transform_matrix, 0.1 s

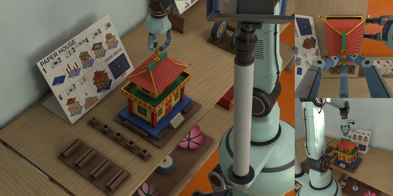R 375 45 364, 0 0 -100, -87 50 0, 11, tips 0 -13 147, 12 6 147, -11 7 146. Base. Camera -365 1042 1394, 43 -54 -72, -78 -62 0
matrix: -0.500 -0.866 0.000 0.375 -0.866 0.500 0.001 0.045 -0.001 0.001 -1.000 0.364; gripper: 0.011; thumb: 0.000 -0.013 0.147; index: 0.012 0.006 0.147; middle: -0.011 0.007 0.146
base: 0.000 0.000 0.000

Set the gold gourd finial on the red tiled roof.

matrix: -0.500 -0.866 -0.015 0.375 -0.866 0.500 -0.022 0.046 0.026 0.002 -1.000 0.358; gripper: 0.000; thumb: 0.000 -0.012 0.147; index: 0.010 0.006 0.146; middle: -0.007 0.005 0.144
